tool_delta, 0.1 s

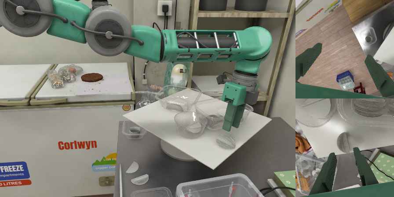R 250 380 601, -12 99 -11, 74 16 65, 39. L -181 226 980, 0 100 0, 76 0 -65, 104. Base. Camera 1424, 1 43 90, 100 -1 0

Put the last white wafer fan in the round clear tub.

R500500505500500500500 L500500500 B500500500
